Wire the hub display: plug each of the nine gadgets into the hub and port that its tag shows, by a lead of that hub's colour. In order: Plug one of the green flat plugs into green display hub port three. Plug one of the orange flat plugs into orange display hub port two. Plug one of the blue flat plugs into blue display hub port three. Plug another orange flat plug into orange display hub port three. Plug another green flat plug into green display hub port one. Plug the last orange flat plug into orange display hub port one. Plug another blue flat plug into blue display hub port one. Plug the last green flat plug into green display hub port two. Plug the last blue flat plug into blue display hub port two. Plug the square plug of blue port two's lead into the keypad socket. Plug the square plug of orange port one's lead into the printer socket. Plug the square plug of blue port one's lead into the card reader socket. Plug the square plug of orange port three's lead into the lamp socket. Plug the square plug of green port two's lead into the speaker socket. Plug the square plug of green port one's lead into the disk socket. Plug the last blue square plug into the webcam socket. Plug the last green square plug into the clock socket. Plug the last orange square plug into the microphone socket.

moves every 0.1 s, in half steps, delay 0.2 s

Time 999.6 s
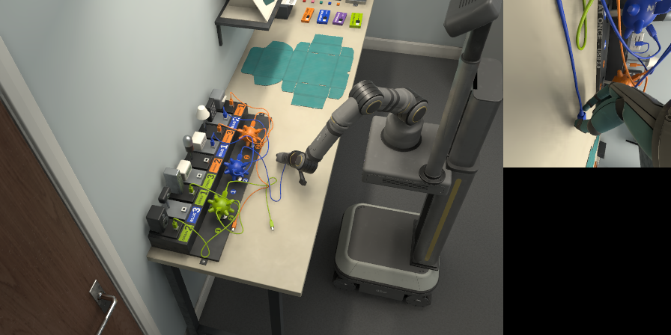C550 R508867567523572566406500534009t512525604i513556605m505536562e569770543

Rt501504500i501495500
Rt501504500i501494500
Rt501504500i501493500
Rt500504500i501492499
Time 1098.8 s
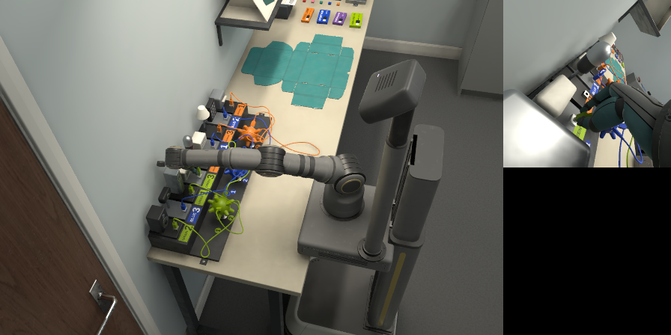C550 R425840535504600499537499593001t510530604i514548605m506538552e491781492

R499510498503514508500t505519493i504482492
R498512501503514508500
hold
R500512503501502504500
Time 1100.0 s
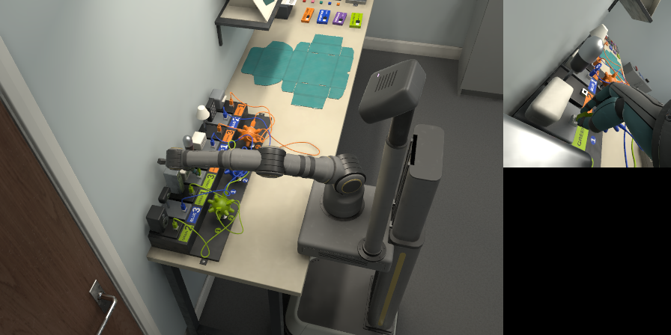C550 R425840535497600502547499588001t509530604i513548605m506538552e491781491

hold
R498514501t506524490i504477489
R497514502501500502500t507525489i505476488
R497516502500498503500
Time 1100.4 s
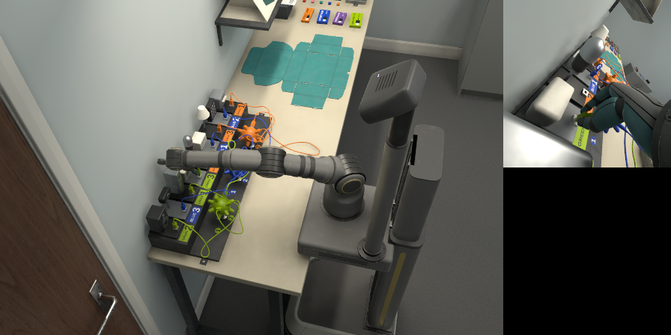C550 R425840535497600502546499589001t509530604i513548605m506538552e491781491

R498516504500496503500t507525489
R497518502501498502500
R496518501501502502500
R497518500501506502500
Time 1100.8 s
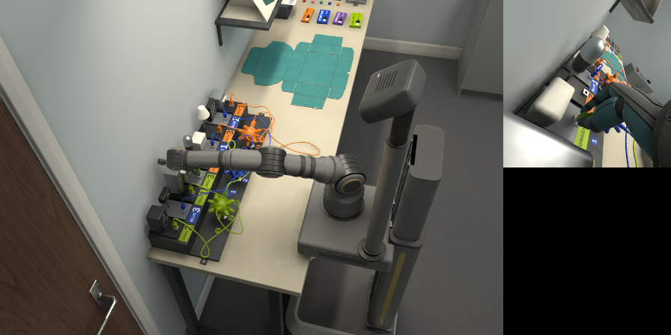C550 R425840535496600502546500589000t508530604i513548605m506538552e491780490

R499520498
R500520500
R501520502500498500500
hold
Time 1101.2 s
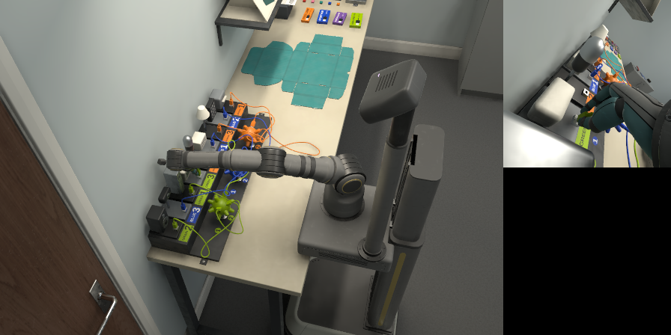C550 R424840535495600503547499588000t508530604i513548605m506538552e491781490

R500520503
hold
hold
hold
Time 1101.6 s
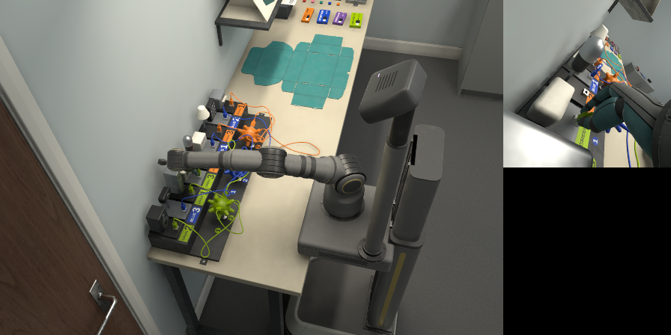C550 R425841535495600503547499589000t508530604i513548605m506538552e491780490

R498516501t507522491i504478490
R500510503t507520492i504480491
R500506503t506514495i502486494m500499502
R501504502t505501499i500499499m500499504
R501504502t504492500i499509500m499499508
Rt504491500i499510500m499499506
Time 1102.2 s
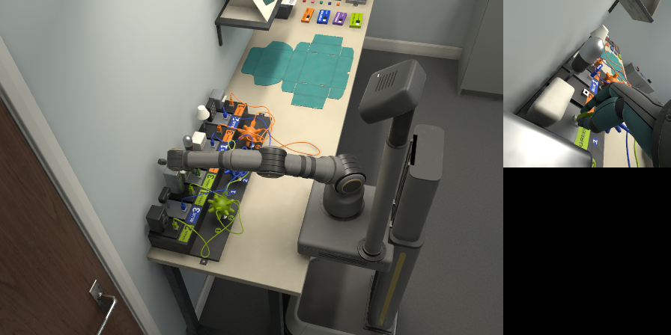C550 R425840535495600503546499589001t508529604i513548605m506537553e492780490

R498498501t503490501i499510500m499500505
R501494502500498500500t501496500i500504500m500500504
R503488500498490497500t500499500m500500505
R504484499496478495500i500499500m500501506
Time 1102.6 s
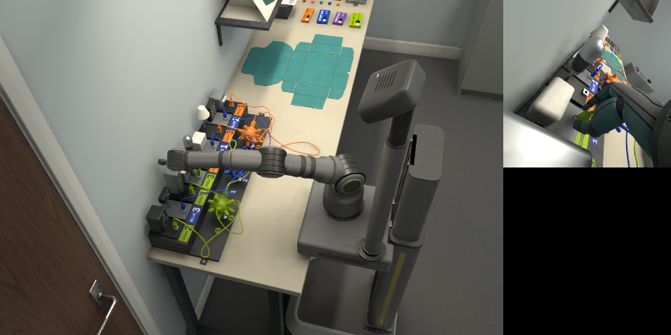C550 R425840535495600503546499589015t513520604i512559605m505536558e492780490

R508480497496472491500m500501506
R508480497496472491500i500499500m500502505
R506484498498480494500
R503490500498488497500m500501502
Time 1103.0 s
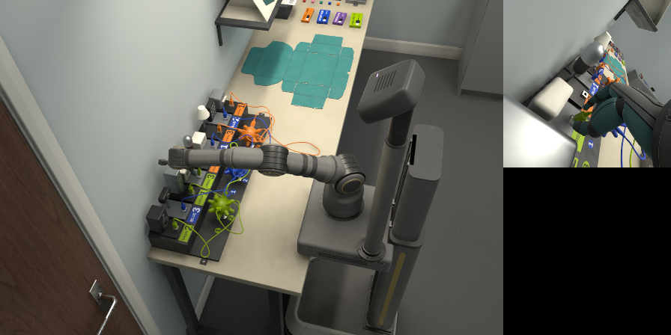C550 R425838535498600501537500593015t513520604i513559605m505536565e493777489

Rm499500500
Rm500499497
Rm500498497
Rm500500498
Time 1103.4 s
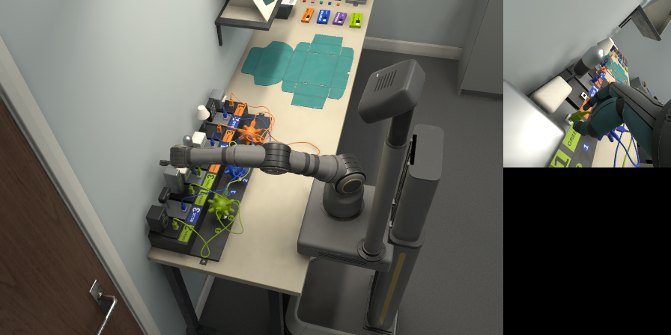C550 R426836534501600500530500595015t513520604i513558605m505537566e495775489

Rm500500498
hold
Rt500498501i500504501
Rt500489502i499513502
Rt500478501i500523500
Rt500474499i500525498
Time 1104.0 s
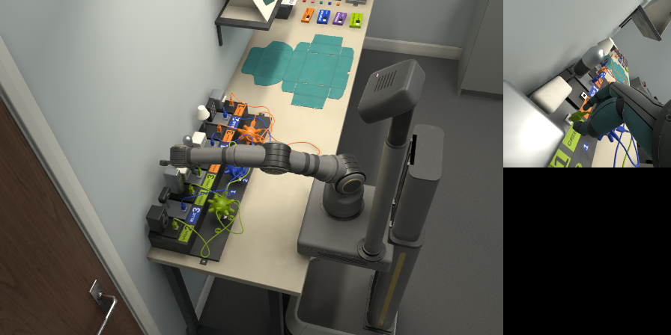C550 R426836534501600500530500595016t513520604i513559605m505537563e495774489

Rt501480497i501518497
hold
Rt500496499
hold
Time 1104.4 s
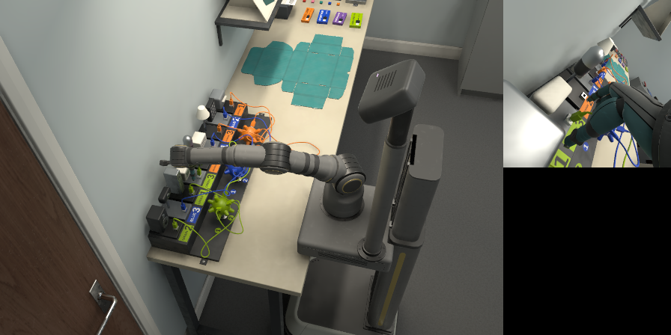C550 R426836534501600500530500595055t513494605i513586605m505537563e495774489

R501500502500500503500t500505501i500498501
R502500503493500510500t500510499i500492502
R505500504485498521500t500513494i500489497
R505502504485498521500t500512488i500488493
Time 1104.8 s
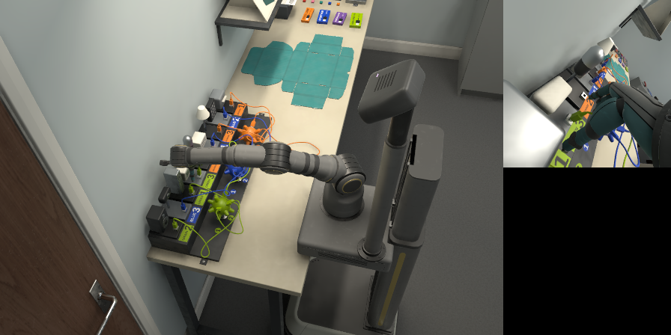C550 R426836534500600500530500595057t513493604i513588604m505537563e495774489

R505502504t500510488i500488486
R504504502496500508500t500511492i500490490
R502506503t500511496i500491494
R504506505498500501500t501509498i501491498
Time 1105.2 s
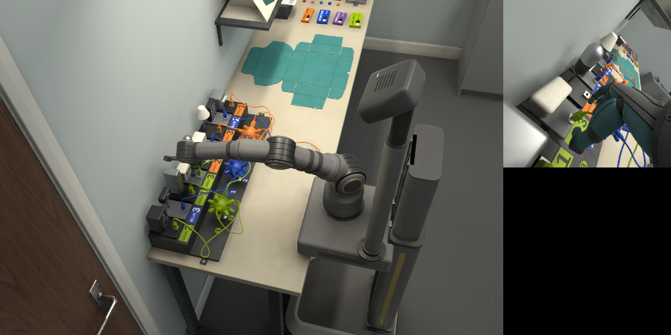C550 R426837534491599493529509595032t513509593i513570595m505537562e498769489

R504506505t501504499i501494499
R502508503i501495500
R501508502i500496500
R501508502
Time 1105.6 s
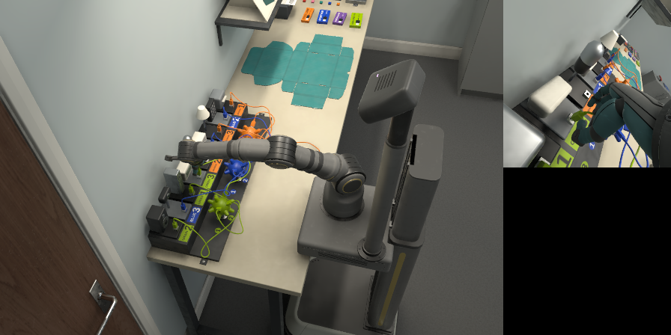C550 R427838535490599492529510595018t514518590i514561591m505537562e499769489

Rt500503500i500498500
Rt499500500
R498504501t500503500i501496499m500500499
Ri500499500m500500501
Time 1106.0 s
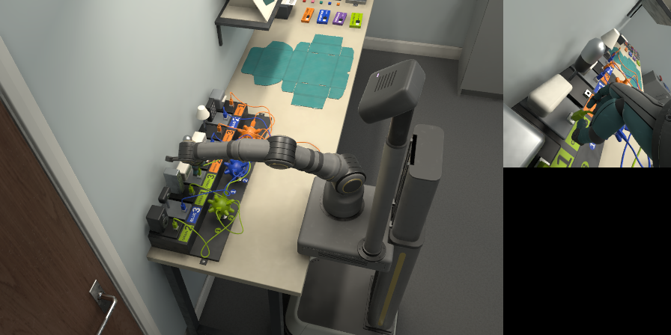C550 R427839535490599492529510595015t514519590i514557592m505536562e499769489

Ri500498499m500500501
Ri499502500
R501500502
Ri500501501m500501502
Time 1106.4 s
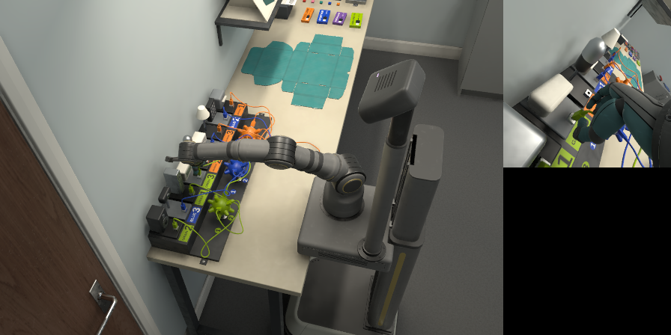C550 R427839535490599492529510595012t514522590i514556591m505536561e499769489

hold
hold
R498504501502502496500
R496506501503502493500
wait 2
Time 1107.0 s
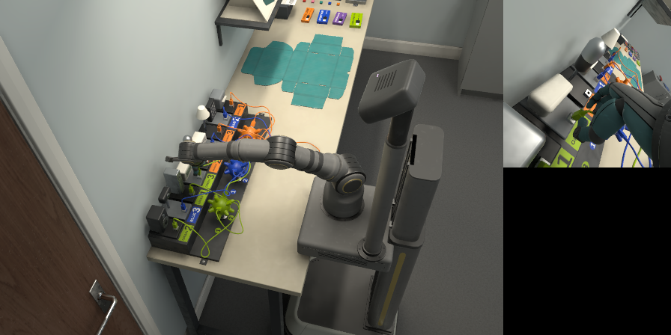C550 R427839535490599493529510595012t514522590i514557592m505537562e498769489

hold
hold
hold
Rt500505500i500495500m500500501
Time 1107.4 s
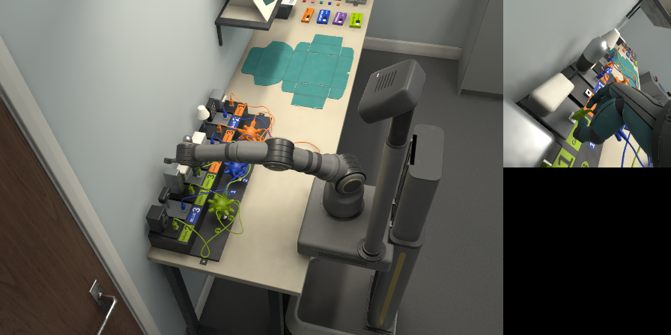C550 R426839535493600494530508595012t514522590i514557592m505537562e497771489

hold
Ri501495500
Ri501494500
Ri501495500
Rt500502500i500494500
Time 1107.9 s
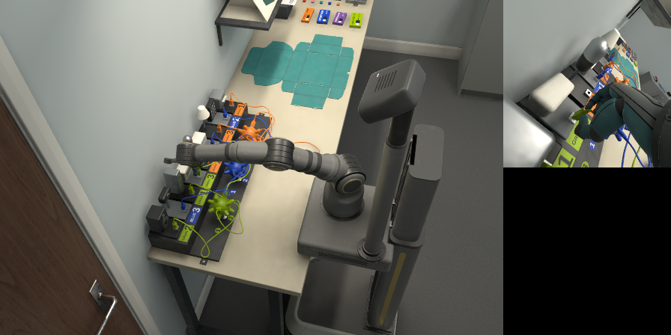C550 R426839535493600494530508595005t514526590i515552592m505537562e497771489

Ri500500499
Rt501503500
Rt501504500
Rt500504500
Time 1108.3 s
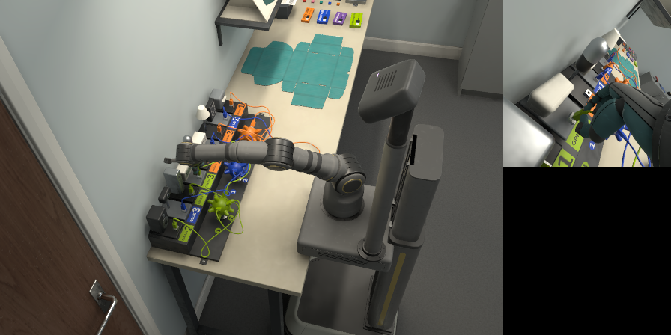C550 R426839535493600494530508595002t514528590i515548592m505537562e497771489

Rt500504500
Rt500504500
Rt500499500
Rt501508495i502490495m500500499
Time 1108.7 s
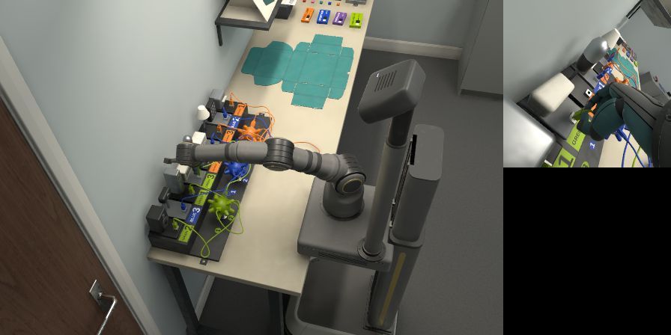C550 R426839535493600494530508595000t515532591i515550592m505537562e497771489

Rt503518487i504482488m500500497
Rt504523481i505477481
R498502501502500499500m500500497
R497504500504500495500t505524481m500500497
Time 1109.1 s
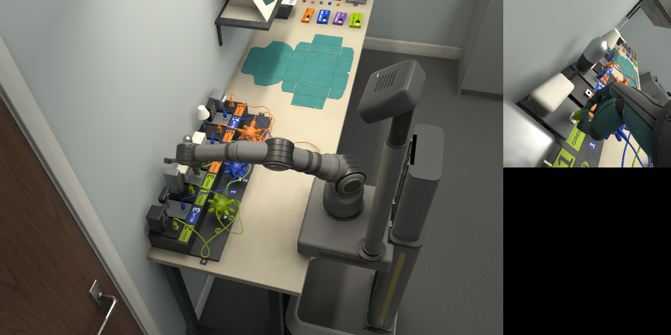C550 R426839535493600494530508595000t515533590i516549591m505537560e497771489

R496504498507500493500
R496506498507500490500m500500497
R496508498507500490500
R497510500506500491500
